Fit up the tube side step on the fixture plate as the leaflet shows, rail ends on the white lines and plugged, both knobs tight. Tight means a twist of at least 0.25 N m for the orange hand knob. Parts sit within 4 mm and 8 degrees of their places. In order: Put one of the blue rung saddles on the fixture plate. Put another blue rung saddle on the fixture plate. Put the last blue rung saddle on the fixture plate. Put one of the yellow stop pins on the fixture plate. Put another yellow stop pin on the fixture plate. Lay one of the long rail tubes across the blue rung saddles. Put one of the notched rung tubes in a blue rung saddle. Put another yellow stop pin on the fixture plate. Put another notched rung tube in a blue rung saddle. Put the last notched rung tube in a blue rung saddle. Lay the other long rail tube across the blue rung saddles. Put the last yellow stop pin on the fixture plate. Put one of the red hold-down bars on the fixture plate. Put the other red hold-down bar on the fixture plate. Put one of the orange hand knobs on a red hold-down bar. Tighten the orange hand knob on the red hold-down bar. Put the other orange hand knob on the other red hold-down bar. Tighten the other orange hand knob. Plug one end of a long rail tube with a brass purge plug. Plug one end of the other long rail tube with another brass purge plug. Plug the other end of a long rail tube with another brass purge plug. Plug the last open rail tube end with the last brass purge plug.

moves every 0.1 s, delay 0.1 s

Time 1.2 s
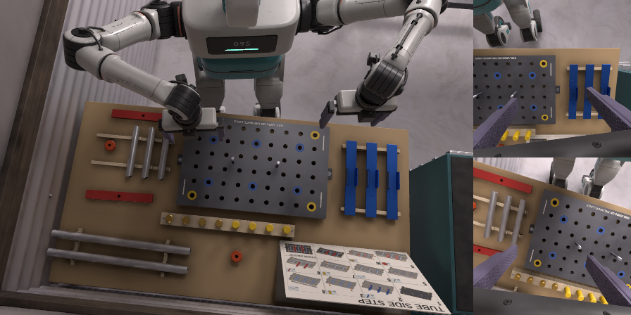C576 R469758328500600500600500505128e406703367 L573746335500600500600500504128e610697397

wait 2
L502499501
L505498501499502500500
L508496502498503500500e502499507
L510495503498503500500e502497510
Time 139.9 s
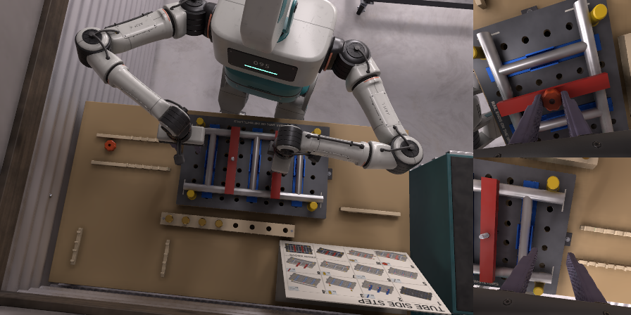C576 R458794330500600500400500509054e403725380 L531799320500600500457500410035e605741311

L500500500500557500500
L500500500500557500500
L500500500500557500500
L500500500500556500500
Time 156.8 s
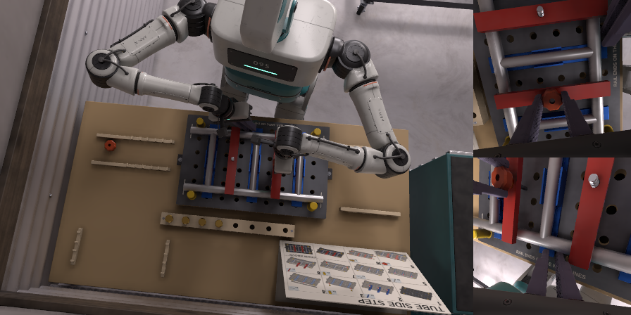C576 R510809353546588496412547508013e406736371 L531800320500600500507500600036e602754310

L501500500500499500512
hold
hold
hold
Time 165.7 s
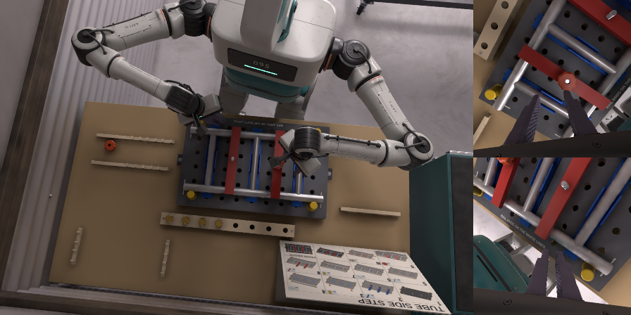C576 R477797354533594513414535464033e394737391 L543793315500600500430500572044e617744317

R432508491496471508500e492504518 L510502497500487499500
R432508491495471508509e493502518 L503501499500495499497
R432508491494471507500 L500500499500500500497
R432508490494471506500 L500500500500501500497
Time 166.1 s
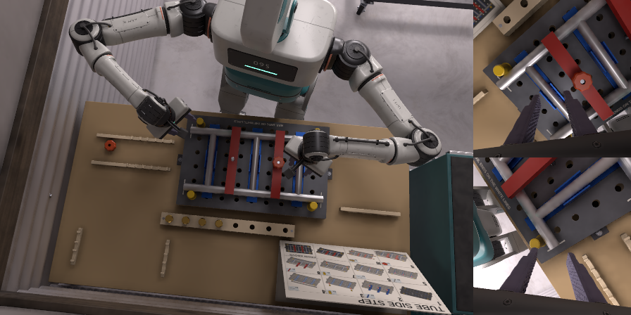C576 R448799350517597517434524428055e390740400 L546793314500600500419500559044e619744318

R432508489493471506500
R432508489493471505500 L500500500
R433508489493471504500
R433507488492472504500
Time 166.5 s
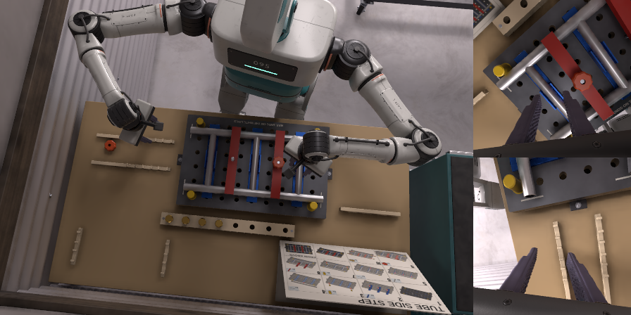C576 R419802346505599511470512406055e388743409 L546793314500600500420500559041e619744318

R435507488492473503500
R438507489493476502500e499500513
R449506491495483501500
R463504494497491501500
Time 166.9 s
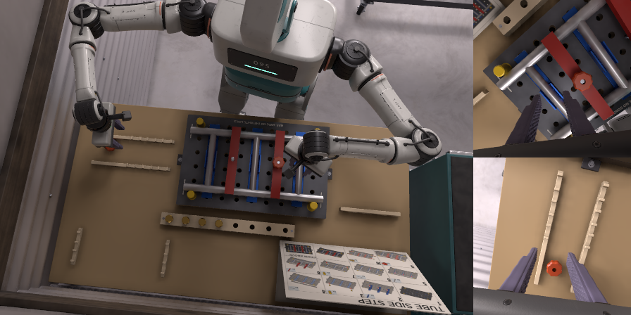C576 R396805341501600502503502400055e387744414 L546793314500600500420500559041e619744318

R479503497
R492502499500499502500
hold
hold
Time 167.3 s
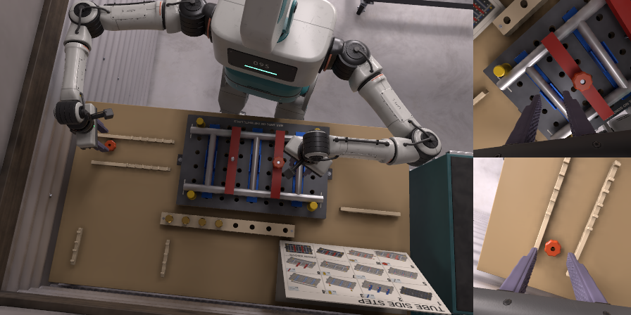C576 R386806340500600500511500401055e387744415 L546793314500600500420500559041e619744318

R500510499
R500520498
R500525499
R500524500
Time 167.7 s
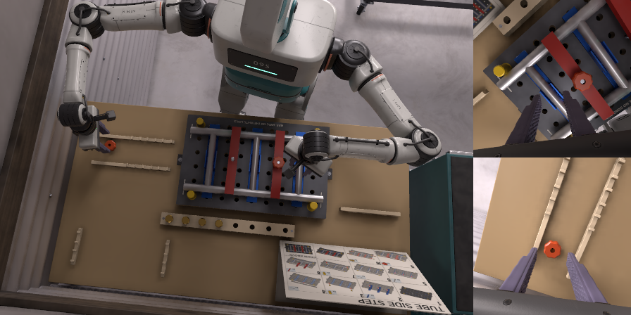C576 R386811339500600500511500401055e387746414 L546793314500600500420500559041e619744318

R500519500
R500514500499500500460
R500509500500500500460
R500504500500500500460
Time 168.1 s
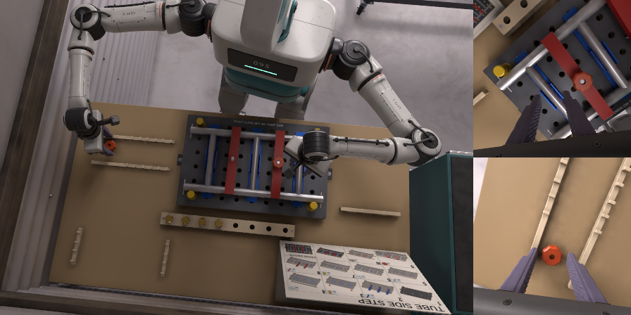C576 R386819339500600500511500401055e387747415 L546793314500600500420500559041e619744318

hold
R500500500500500500464
hold
hold
hold
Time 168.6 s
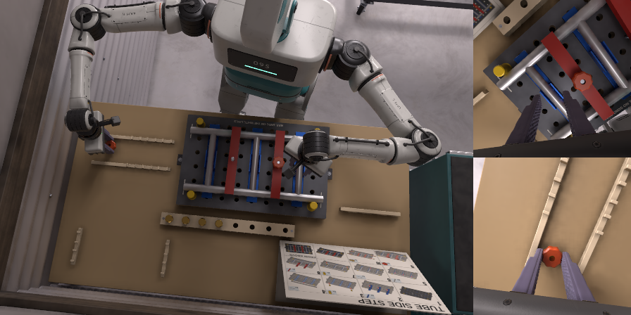C576 R386820339500600500511500401035e387748414 L546793314500600500420500559041e619744318

hold
R503492500500499500500
R509484499500497500500
R524480496500489500500
R540481493500480500500
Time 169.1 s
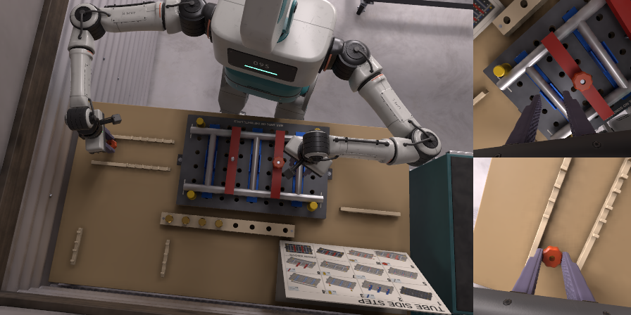C576 R391814339500600500519500402035e387746414 L546793314500600500420500559041e619744318

R552482492500471500500
R558483491500464499500e503492480
R560485491501462499500e505490474
R561486491501462499500
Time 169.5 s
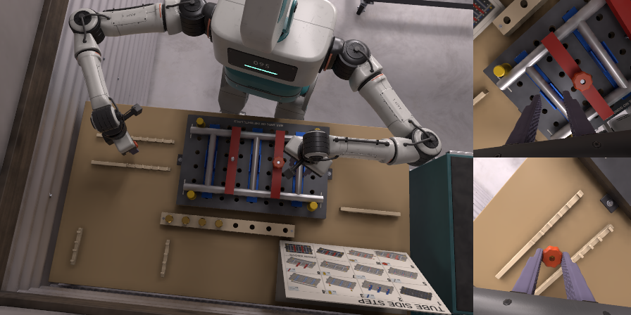C576 R415807335499600500564500423035e389743405 L546793314500600500420500559041e619744318

R560486491500462500500
R560485491500462499500
R560485490500462499500
R561486490500462499500e521489458
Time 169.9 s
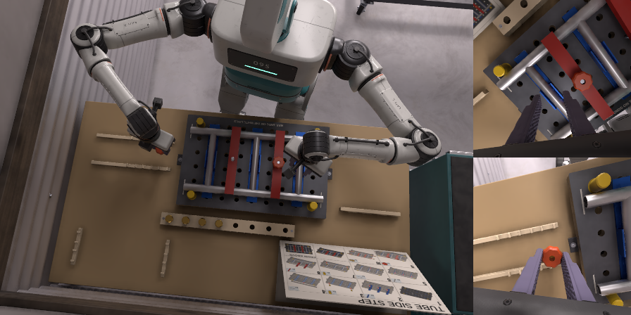C576 R441801331500600500596500471035e394740389 L546793314500600500420500559041e619744318

R561486491500462500500e525486458
R560485491500462500500
R560485491500462499500
R560486491500463499500
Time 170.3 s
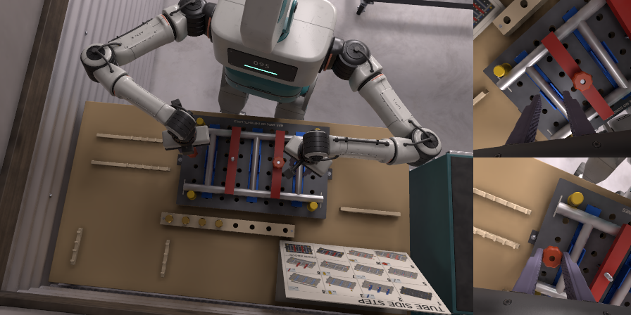C576 R464795328499600500598501521035e403735375 L546793314500600500420500559041e619744318

R558489491500466499500
R554492491500470499500
R542498493500480499500e532495478
R527503496499490500500
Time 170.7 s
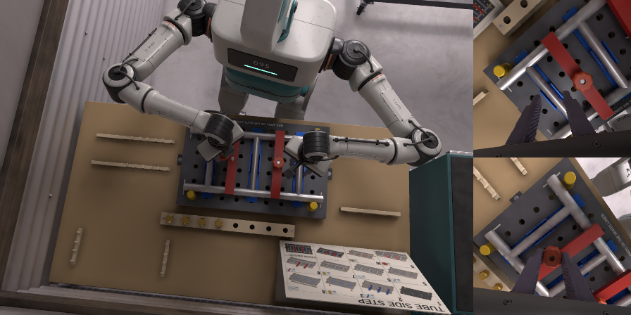C576 R490791324499600501575500566035e424732357 L547793314500600500420500559041e619744318

R512504498
R504502499
R500500500500500499500
hold
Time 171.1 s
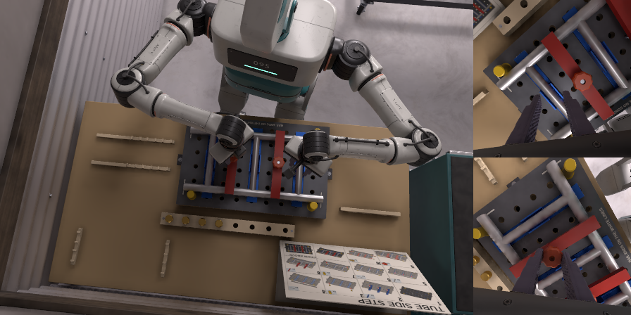C576 R494792323500600500573500568035e426732355 L546793314500600500420500559041e619744318

hold
R500502500500498500500
R500503500500496500500
R500503500500494500500
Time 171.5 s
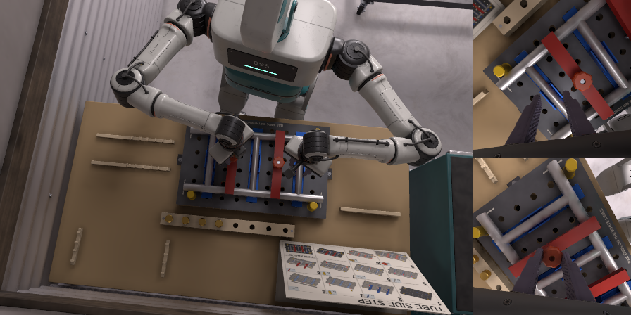C576 R494793323500600500571500570035e426733355 L546793314500600500420500559041e619744318

R500503500500493500500
R500504501500494500500
R500504501500495500500
R500506500500496500500
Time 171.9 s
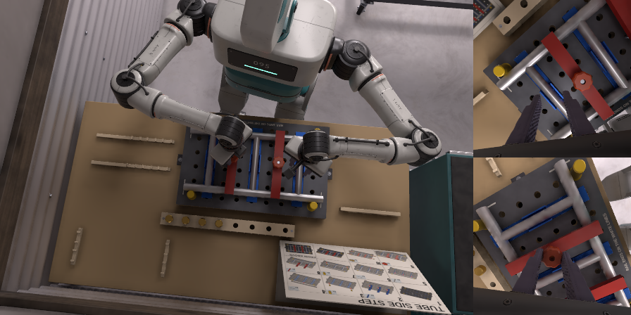C576 R494794324500600500564500577035e426734355 L546793314500600500420500559041e619744318

R500507500
R500505500500499500500
hold
hold
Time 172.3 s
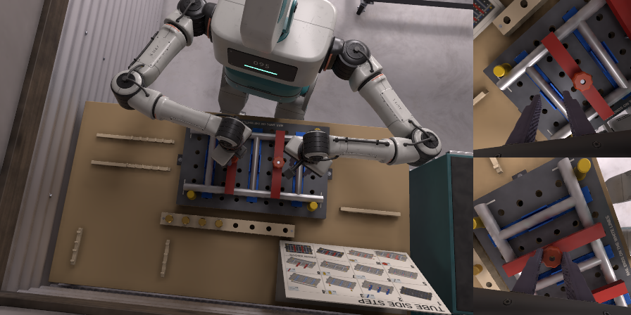C576 R494796323500600500563500578035e425735355 L546793314500600500420500559041e619744318

R500500500
R500501500
R500505500
R500508500500504500500
R500506500500523500500
R500503500500544500500
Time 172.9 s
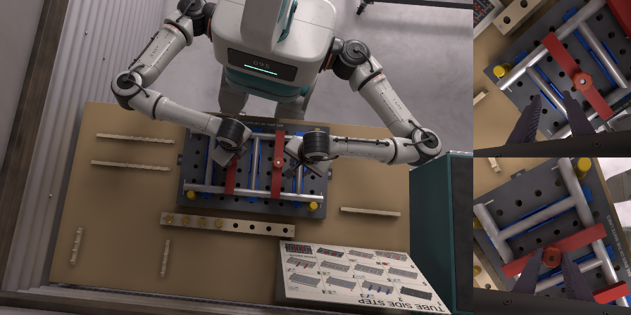C576 R494798324500600500568500574035e425736355 L546793314500600500420500559041e619744318

R500501500500555500500
R500501500500557500500e502491501
R500501500500556500500
R500501500500556500500
